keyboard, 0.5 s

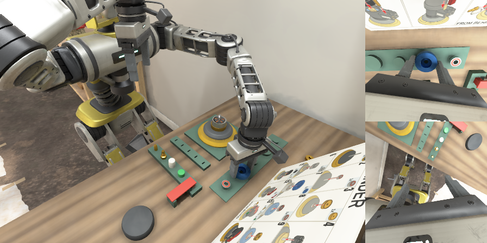R -118 218 505, 0 100 0, -16 0 -99, 92. L 174 484 366, 0 100 0, -90 0 -43, 53. Base. Camera 1289, -1 63 78, 100 1 0

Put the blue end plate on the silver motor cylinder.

L> a9 r41 w36 x3
